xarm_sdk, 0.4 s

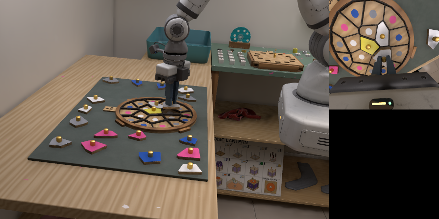R 500 114 55, 0 -1 -100, -40 -92 1, 11. Camera 269 1085 447, 23 -89 -39, -96 -28 7
arm.set_servo_cartesian([499.9, 114.5, 54.9, 179.7, -0.1, -23.4])
arm.set_gripper_position(87)

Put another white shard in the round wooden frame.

arm.set_servo_cartesian([500.0, 114.5, 47.6, 179.9, -0.2, -23.4])
arm.set_gripper_position(3)
